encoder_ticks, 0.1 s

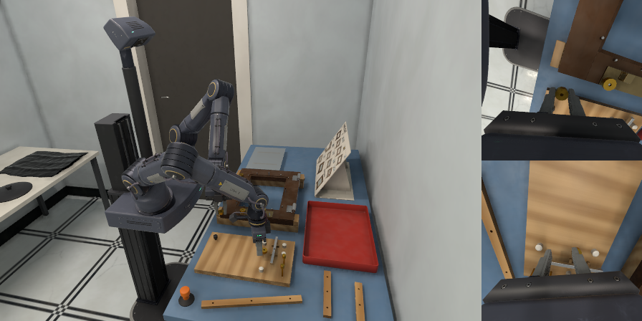R joints 20 53 23 93 -55 49 19, 512 -222 80, 1 0 -100, -29 96 0, 39. L joints -32 54 13 114 -47 36 7, 312 -52 103, 0 0 -100, 98 22 0, 24. Torso joints 593. Base. Camera 705 -1111 907, -24 86 -45, 97 24 -5
2277,2645,2314,3103,1426,2608,2260,39,1684,2666,2194,3344,1513,2458,2133,24,593,0,0,2048

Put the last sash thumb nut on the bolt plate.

2237,2690,2318,3066,1415,2619,2308,39,1719,2599,2148,3427,1505,2411,2174,12,591,0,0,2048
